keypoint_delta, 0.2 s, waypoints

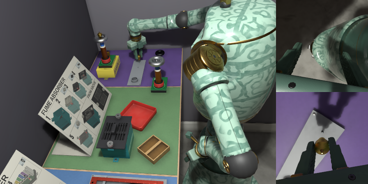R -107 858 1388, 0 100 1, 81 0 59, 24. L 133 1042 742, -21 88 42, 90 0 44, 71. Base. Camera 1750, -8 64 77, 99 13 0

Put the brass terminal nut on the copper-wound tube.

R511470477522501510479501485 L507454492513492508504491530
